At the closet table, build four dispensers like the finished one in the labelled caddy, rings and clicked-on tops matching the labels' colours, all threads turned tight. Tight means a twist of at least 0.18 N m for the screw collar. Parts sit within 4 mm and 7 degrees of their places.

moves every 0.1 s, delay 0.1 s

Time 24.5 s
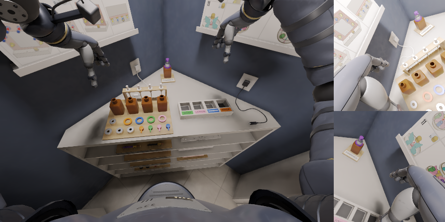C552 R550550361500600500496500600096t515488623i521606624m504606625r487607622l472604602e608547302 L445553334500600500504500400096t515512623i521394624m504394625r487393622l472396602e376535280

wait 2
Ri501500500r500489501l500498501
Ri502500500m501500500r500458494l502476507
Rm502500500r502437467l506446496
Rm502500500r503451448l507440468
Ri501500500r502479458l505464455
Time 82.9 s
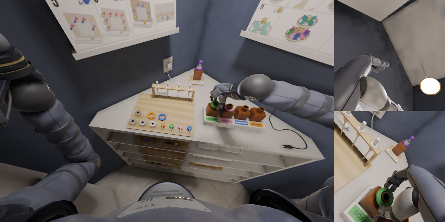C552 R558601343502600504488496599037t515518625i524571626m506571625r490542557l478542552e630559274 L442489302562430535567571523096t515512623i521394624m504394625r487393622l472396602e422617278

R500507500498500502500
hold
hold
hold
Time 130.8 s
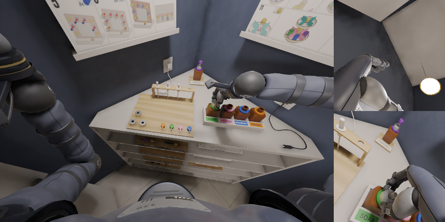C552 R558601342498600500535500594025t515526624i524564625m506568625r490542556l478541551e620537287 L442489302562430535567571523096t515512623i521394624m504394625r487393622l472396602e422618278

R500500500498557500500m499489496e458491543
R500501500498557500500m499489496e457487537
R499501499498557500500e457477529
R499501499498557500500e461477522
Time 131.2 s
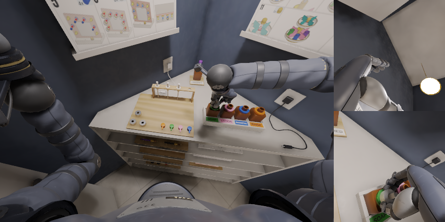C552 R558601343498600501593501537024t515527624i524564625m506568625r490543556l478542551e603531303 L442489302562430535567571523096t515512623i521394624m504394625r487393622l472396602e422618278

R500500500498557500500e467483516
R500500500499557501500
R500500500499557501500
R500501500499557501500e495510506
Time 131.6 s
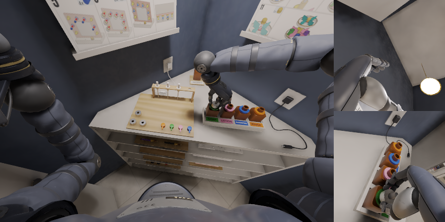C552 R558600343498600500589502455024t515527624i524564625m506568625r490543556l478542551e594529308 L442489302562430535567571523096t515512623i521394624m504394625r487393622l472396602e422618278

R500501500499556500500
R499501500499556500500
R499501500499556501500t501517495m500490497
R500501500500538501500t500508498i499497499m500495499
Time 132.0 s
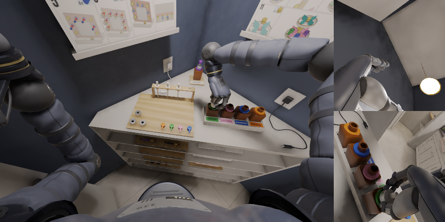C552 R558600343499600500527500404024t516527624i524564625m506568625r490543556l478542551e596533308 L442489302562430535567571523096t515512623i521394624m504394625r487393622l472396602e422617278

R500501501500513501500t500499500i500501500m499500500
R499500500501484500500t500498500i500502500m500502500e494496503
R498500500501459500500t500498500i500503500m500503500
R499500500501446500500t499497500i500504500m500504500
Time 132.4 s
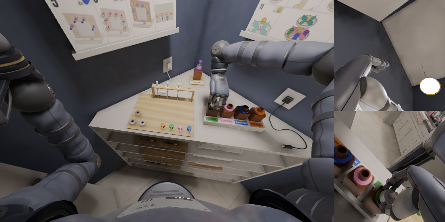C552 R558601343498600500522501402029t516524624i524567625m506569626r490543556l478542551e595532309 L442489302562430535567571523096t515512623i521394624m504394625r487393622l472396602e422618278

R500500500501443500500t499496500i500506500r500499502l500499502e492489501
R500499499502443500500i500505500m500502500r500498506l500499503
R500499499501444500500r500499504l501497504
R500500499501444499500l501499505e511488490
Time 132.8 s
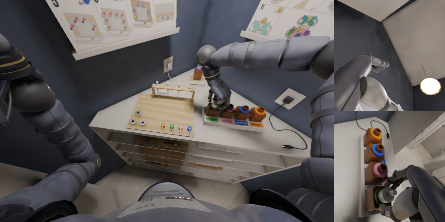C552 R558601343498600500587502451038t515520624i524573625m506573626r490541560l478540554e594528308 L442489302562430535567571523096t515512623i521394624m504394625r487393622l472396602e422618278

R500500500501444499500m501500500r500498504
R500500499501444500500l500501503
R501500499501444500500l500500502
R501500499501444500500r500500502e535497471
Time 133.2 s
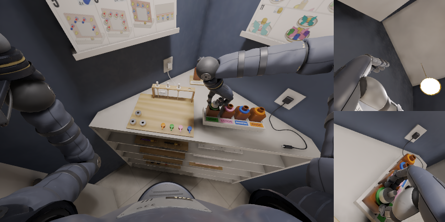C552 R558601342498600500595502532038t515520624i524573625m507573626r490539564l478540558e604525300 L442489302562430535567571523096t515512623i521394624m504394625r487393622l472396602e423618278

R500500500501444500500
R500500500501443500500r500501501e545519460
R501500499501444500500r500501501
R502500500501447500500
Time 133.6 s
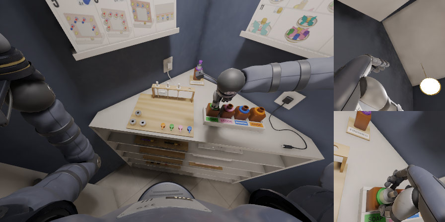C552 R558601342498600499540501592038t515520624i524573625m507573626r490540566l478539559e621530284 L442489302562430535567571523096t515512623i521394624m504394625r487393622l472396602e423618278

R501499500502450500500
R501500501501454501500t500505500i500495500m500494500
R501500501500460501500
R501500501500464501500t500505500i500495500m500494500
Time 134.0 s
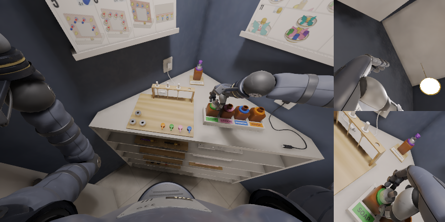C552 R558601342499600500470500595033t515522624i524571625m507570626r490540566l478539559e630537271 L442489302562430535567571523096t515512623i521394624m504394625r487393622l472396602e422618278

R501500501501469501500t500504500i499495500m500499500
R501500501501483501500t500499500i500495500
R500500501500500500500i500495500e501505500
R500500500499518499500t500507498i499498499m500495498r500500499e500510503
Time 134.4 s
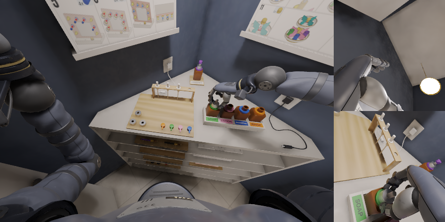C552 R558601342498600500440499580029t515523625i524566626m507568626r490540566l478539559e631539269 L442489302562430535567571523096t515512623i521394624m504394625r487393622l472396602e422618278

R500501499499531499500t501516496i499496498m499492497r500500497l501500498e500511505
R500500500500538500500t502521495i499493498m499490497e497511511
R500500500500544500500t502521494i499491497m499489496r500500497l501501497e492509521
R499500501499550500500m500489496r500500497
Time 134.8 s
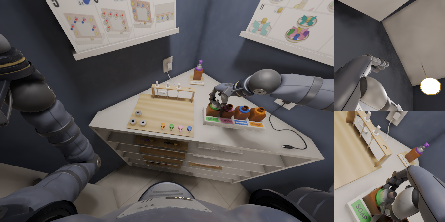C552 R558601342499600500481500598025t515526624i524566625m506567626r490540564l479539557e629544274 L442489302562430535567571523096t515512623i521394624m504394625r487393622l472396602e422618278

R499500501499554500500t502519495r500500497l501500498
R499500501499553500500r500500497l500500498e469489545
R499499500500535500500i498491498l500500498
R500499499500514499500r500501497l500500498
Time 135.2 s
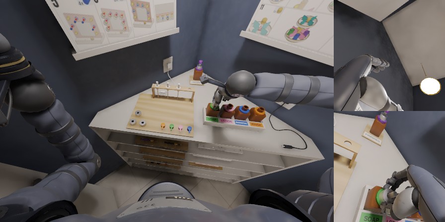C552 R558601342498600500552501585025t515526624i524565625m506567625r490540560l479540554e619541290 L442489302562430535567571523096t515512623i521394624m504394625r487393622l472396602e423618278

hold
Rr500501498l500501498
hold
hold
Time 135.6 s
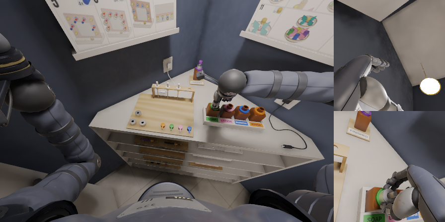C552 R558601342498600501557500582025t515526624i524566625m506567625r490541557l478541552e618541291 L442489302562430535567571523096t515512623i521394624m504394625r487393622l472396602e422618278

R499500500t503520494r500501499l500501499
R500500500500501500500
R500500500500508500500t504530489i498485495m499484494r499502499
R500500500499518500500t504532488i498484495m499483493e487495514
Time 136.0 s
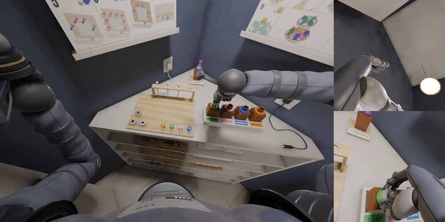C552 R558601343498600501558500581025t515526624i524566625m506567625r490542556l478542551e617541292 L442489302562430535567571523096t515512623i521394624m504394625r487393622l472396602e422618278

R499500500499524500500t504533487i498483494m499482492
R499500500499526500500m500482493
R500500499499526500500e481493516
R500500499500526500500e481486514
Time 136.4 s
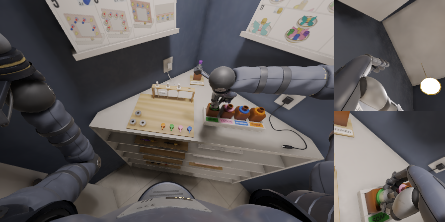C552 R558601343498600500583501556024t514527624i525564625m506567625r489543556l478542551e610539299 L442489302562430535567571523096t515512623i521394624m504394625r487393622l472396602e423618278

R499500499500526500500e479481513
R499500499499526500500t508533487i496486495m498481491e480480511
R500500499499526500500e480480509
R500500499499526501500e483484507
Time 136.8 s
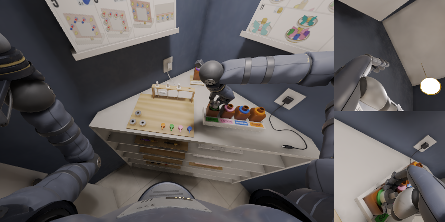C552 R558601343499600501598501522023t511527624i524563625m507568626r489543556l478542551e601530304 L442489302562430535567571523096t515512623i521394624m504394625r487393622l472396602e423618278

R500500498499521501500t512533487m499479491
R500499499500494500500e504502498
Ri498490496m499478491
hold
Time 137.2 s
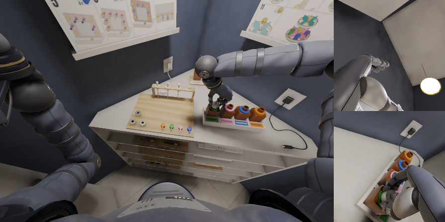C552 R558601343499600501599501512021t516528624i523561624m506568626r489543556l478542551e600529304 L442489302562430535567571523096t515512623i521394624m504394625r487393622l472396602e423618278

R500500499
R500500499500500500500
Rt503521493i499493498m500486495
R500499499t501505499i500498500m500496499
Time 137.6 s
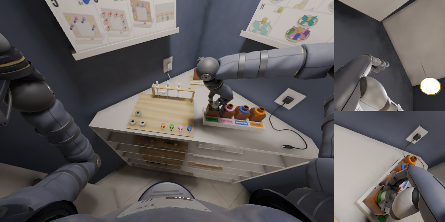C552 R558601343499600501599501514021t517528624i523561624m506568626r489543556l478542551e601529304 L442489302562430535567571523096t515512623i521394624m504394625r487393622l472396602e422618278

Rt500499500i500501500m500501500e498495500
Rt500498500i499502500m500502500
Rt500497500i499503500m500503500
Rt500495500i500505500m500505500r500499501l500500501
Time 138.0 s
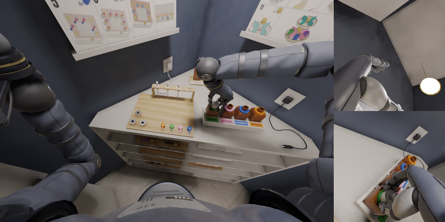C552 R558601343499600501599501513027t517525624i524564625m506570626r489543556l478542551e600528304 L442489302562430535567571523096t515512623i521394624m504394625r487393622l472396602e423618278

Rt499494500i500509500r500498503l500498504
Rt498496500m500501499r500498506l501497504
Rt498499500r500500505l501499503
R500497500i500501501r500500503
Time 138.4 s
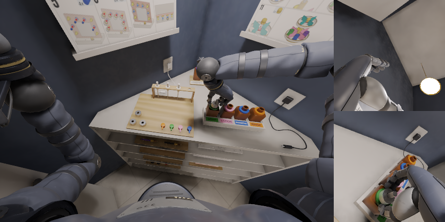C552 R558601343499600501599501513038t516520624i523572625m506574625r490541561l478540555e600528304 L442489302562430535567571523096t515512623i521394624m504394625r487393622l472396602e423618278

R500489500r500500502l500500502
R498479501500499500500r500500502e498486496
R493466504500496500500r500500502l500500502e492471493
R485460510500492499500t500505500i500494500m500496500r500499503l501499503
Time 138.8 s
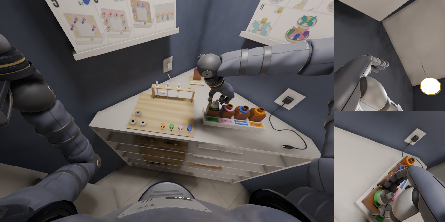C552 R557595343498600501599501515038t515520624i523573626m506573625r490541563l478540557e599522302 L442489302562430535567571523096t515512623i521394624m504394625r487393622l472396602e422618278

R475468517500487499500
R469481522500483500500t500504500i500494500m500496500
R467492525500481500500t500504500m500496500
R466500525500480500500t500499500m501500500
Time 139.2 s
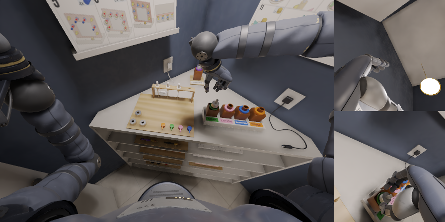C552 R546583351499600500594501534028t515525624i524566626m506569625r490540566l479539559e590517305 L442489302562430535567571523096t515512623i521394624m504394625r487393622l472396602e423618278

R466505525500480499500t500504499i500497499m500498499r500500499l500501499
R465507525501481500500t500499500i500499500m500501500r501500500l500501500
R465508525501481500500t500504500i500498500m500498500r500500499
R466509524500481500500t500507498i500497499m500497499r500500498l501500498
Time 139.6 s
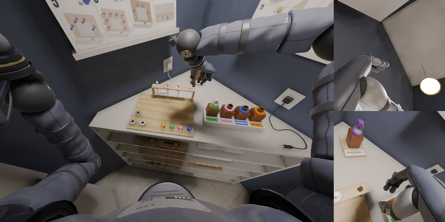C552 R532585362500600500580500560024t515527624i524564625m506568625r490540566l478539559e580519311 L442489302562430535567571523096t515512623i521394624m504394625r487393622l472396602e423618278

R467510524500481500500t500499500i500501500m500500501r500500499l501500500
R470510522501482500500t500498501m500500501r500500501
R477511516501487500500m500500501
R486510510501492501500
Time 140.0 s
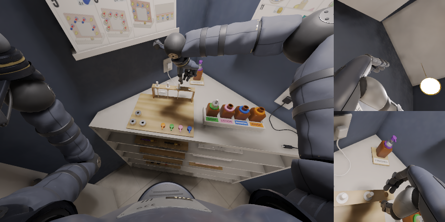C552 R518589372501600500561500579023t515528624i524565625m506567625r490540565l479539559e571523315 L442489302562430535567571523096t515512623i521394624m504394625r487393622l472396602e423618278

R495506504t500501500m500499500
hold
R501500500500500500500
R500500500
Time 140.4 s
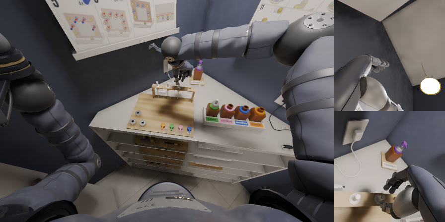C552 R516591373500600500558500582022t515528624i524565625m506565625r490540566l479539559e571524315 L442489302562430535567571523096t515512623i521394624m504394625r487393622l472396602e422618278

hold
hold
R500506500t500502500i500498500m500498500e498499500
R500512500t500505500i500495500m500495500
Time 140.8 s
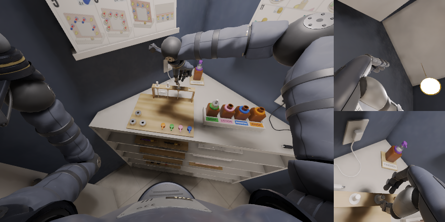C552 R516591373500600500558500582022t515529624i524565625m506565625r490540566l479539559e571524315 L442489302562430535567571523096t515512623i521394624m504394625r487393622l472396602e422618278

R500515500i500495500m500495500
R500515500t500505500i500495500m500495500
R500510500t500504500i500495500m500495500
Rt500504500i500495500m500495500
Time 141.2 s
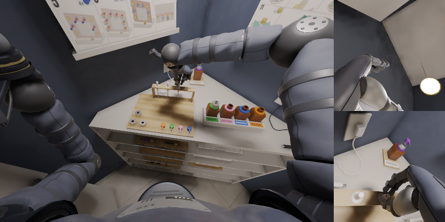C552 R516597374500600500558500582010t515534624i524559626m506559626r490540566l479539559e570526316 L442489302562430535567571523096t515512623i521394624m504394625r487393622l472396602e423618278

Rt500504500i500494500m500494500
Rt499500500i500494500m500499500
Rt500504499i500498499m500498499
Rt500509497i499498498m500496497r500500498l500500499
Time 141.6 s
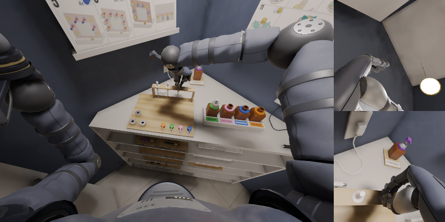C552 R516598374500600500558500582004t515535625i524553626m506556626r490540566l479539559e570526316 L442489302562430535567571523096t515512623i521394624m504394625r487393622l472396602e422618278

Rt501512496m500495497r500500497l500500497
Rt501508497r500500497
Rr500500497l501500498
Rt500506498i499497499r500500497l501501498
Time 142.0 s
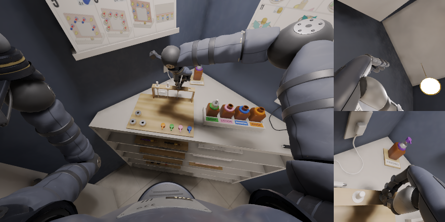C552 R516598374500600500558500582002t516538624i524554625m507556625r490540563l479540557e570526316 L442489302562430535567571523096t515512623i521394624m504394625r487393622l472396602e422618278

R500498500r500500497l500500498
R500491500
R500481499r500501497l500500498
R500465499
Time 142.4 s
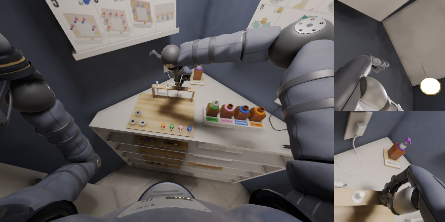C552 R516595373500600500558500582003t516537624i523554625m507556625r490540560l479540554e570524315 L442489302562430535567571523096t515512623i521394624m504394625r487393622l472396602e422618278

R500453500
R500452500r499501499l500501499
R501461498
R508475495
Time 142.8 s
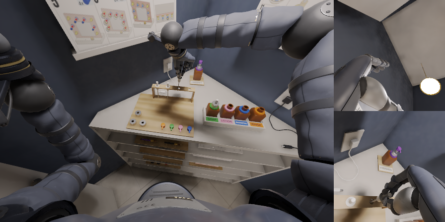C552 R516577373500600500558500582003t516537624i523554625m507556625r490541557l478541552e571516312 L442489302562430535567571523096t515512623i521394624m504394625r487393622l472396602e423618278

R518486490r500501499l500501499
R532494482
R544496476
R549498472
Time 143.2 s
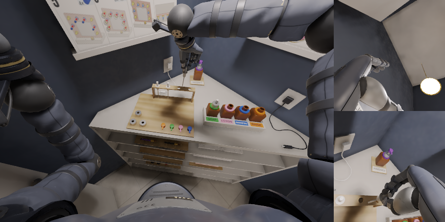C552 R526571368500600500558500582003t516537624i523554625m507556625r490542556l478542552e585514306 L442489302562430535567571523096t515512623i521394624m504394625r487393622l472396602e423618278

R550498471t500508498r500501500
R549498471t500509497m499494497e548501469
R549498472t500510496i499496498r500501499e546504466
R549498472e544509464
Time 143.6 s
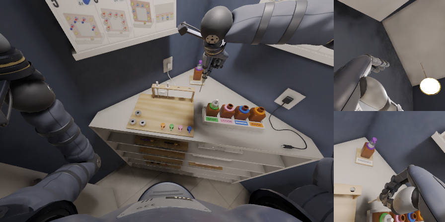C552 R547570355500600501558500582002t516538624i523554625m506556625r490543556l478542551e606515293 L442489302562430535567571523096t515512623i521394624m504394625r487393622l472396602e422618278

R549498472t500508498i499497499m500495498e543514462
R548499473t500506498e540518461
R544501474t501508498e535521462
R532504481t500507498
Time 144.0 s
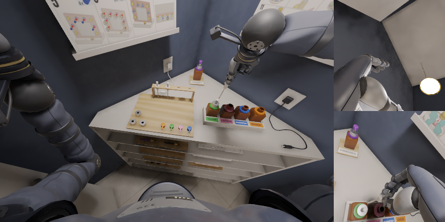C552 R567570344500600500558500582002t515538624i523554625m506556625r490543556l478542551e623522276 L442489302562430535567571523096t515512623i521394624m504394625r487393622l472396602e422618278

R520506488t500508498
R509505495t500507498
Ri500498499
hold
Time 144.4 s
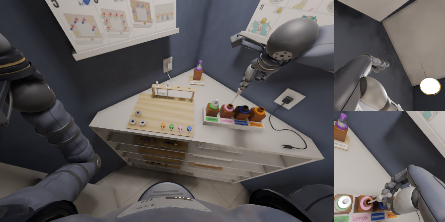C552 R575572339500600500558500582002t515538624i523554625m506556625r490543556l478542551e627526271 L442489302562430535567571523096t515512623i521394624m504394625r487393622l472396602e422618278

hold
R499501501500501498500
R498504501500501496500
R498509501500500497500
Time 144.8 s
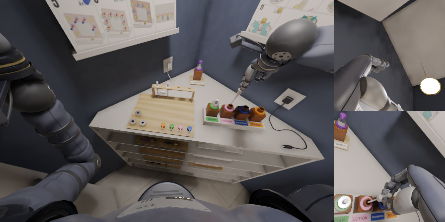C552 R575572339502600500558499581002t515538624i524554625m506556625r490543556l478542551e626525273 L442489302562430535567571523096t515512623i521394624m504394625r487393622l472396602e422618278

R499513500
R500518500500500499500
R500520500
R500521500
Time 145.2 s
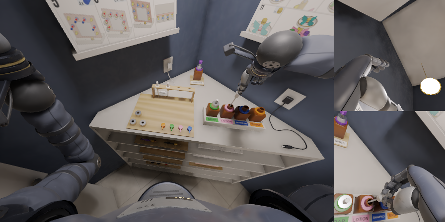C552 R575579339505600500558497581002t515538624i524554625m506556625r490543556l478542551e626527275 L442489302562430535567571523096t515512623i521394624m504394625r487393622l472396602e422618278

R500521500t500508497i499497499m499494497
R500520500
R500518500
R500518500e500503502
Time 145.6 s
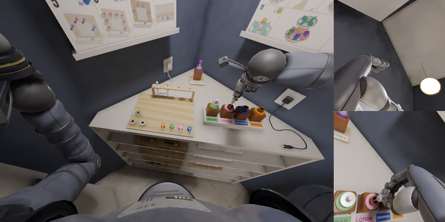C552 R575587340505600500558497581002t515538624i524554625m506556625r490543556l478542551e626530276 L442489302562430535567571523096t515512623i521394624m504394625r487393622l472396602e422618278

R500518499e500503502
R500515499t500506498i500498499m500496498e500503502
R500513500
R500507500
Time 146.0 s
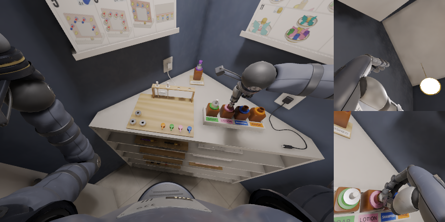C552 R575595339505600500558497581002t515538624i524554625m506556625r490543556l478542551e626532277 L442489302562430535567571523096t515512623i521394624m504394625r487393622l472396602e422618278

hold
hold
R499500500t500504499i499498500m500497499
R500501500t500502500i500499500m500499500
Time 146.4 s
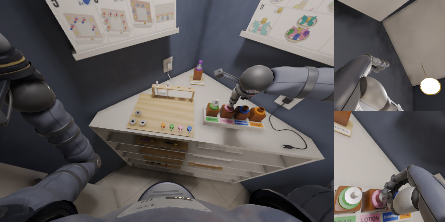C552 R575596339505600500558497581002t515538624i524555625m506556625r490543556l478542551e626532277 L442489302562430535567571523096t515512623i521394624m504394625r487393622l472396602e422618278

R500501500t500499500i500501500m500501500
Rt500498500i500502500m500502500
Rt500497500i500504500m500503500
Rt500496500i500505500m500504500
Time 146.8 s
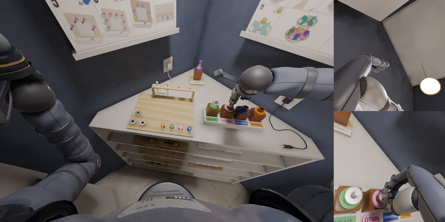C552 R575596339505600500558497581007t515535624i524557625m506558625r490543556l478542551e626532277 L442489302562430535567571523096t515512623i521394624m504394625r487393622l472396602e422618278

Rt500494500i500508500m500507500r500498504l501498503
Rt500495500r500499503l500499503
Rt500496500r500498506l500498505
R500499500r500500504l500499503
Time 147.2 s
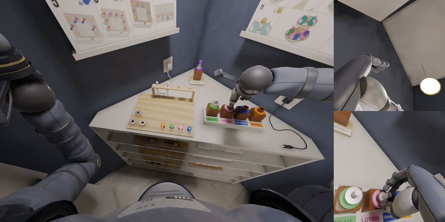C552 R575596339505600500558497581020t515530624i524564625m506565625r490541560l478540555e626532277 L442489302562430535567571523096t515512623i521394624m504394625r487393622l472396602e422618278

R500492500i500501500r500500504l500500503
R499484500r500500502l501500502
R494477500500498500500r500500502
R486474500500496501500r500500502l501500501
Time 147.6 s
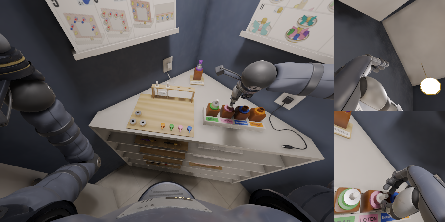C552 R574590339505600500557497582021t515529624i524565625m506565625r490541564l479539558e626530277 L442489302562430535567571523096t515512623i521394624m504394625r487393622l472396602e422618278

R471481501500492501500m501500500l500500501
R457491502500489500500t500495500i500504500m501505500r500499501e480482523
R449501502499487500500t500489500i500511500m500511500r500499501e474482529
R447507503499486500500m500510500e471487531
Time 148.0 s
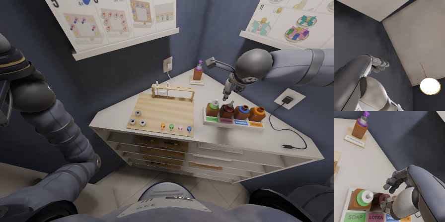C552 R558585340504600501545498589031t515524624i524570625m507570625r490540566l478539559e618523285 L442489302562430535567571523096t515512623i521394624m504394625r487393622l472396602e422618278

R448511502500486501500e469492531
R449513502500486501500
R450514502500486501500
R449515502500486501500
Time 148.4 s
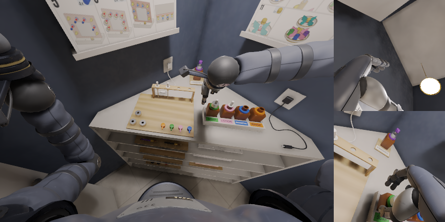C552 R535591341504600501525498597043t515518624i524576625m506576625r490540566l478539559e604521299 L442489302562430535567571523096t515512623i521394624m504394625r487393622l472396602e422618278

R449515502500487501500
R449515502500487501500e463504524
R449515502499486501500e463504521
R450515502500486501500e463507519
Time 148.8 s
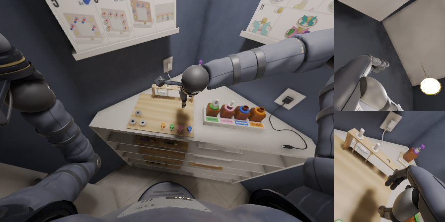C552 R513597342503600500505499600043t515518624i524576625m506576625r490540566l478539559e587523309 L442489302562430535567571523096t515512623i521394624m504394625r487393622l472396602e422618278

R450514502500487501500e463508517
R450514502500487501500
R449515502500486501500
R449515502500486501500
